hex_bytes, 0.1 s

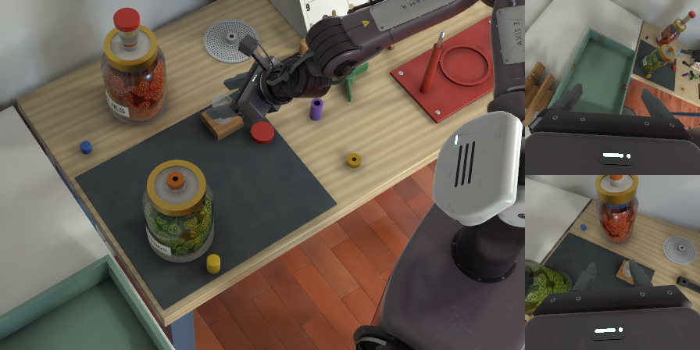R -22 1276 914, -65 71 29, 41 0 91, 60. L -104 1079 237, -36 73 58, 65 -25 72, 110. Base. Camera 1433, 3 86 51, 100 -4 0

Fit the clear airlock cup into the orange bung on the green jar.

7BA89186F7B97FB850735800800800800800800000800800800
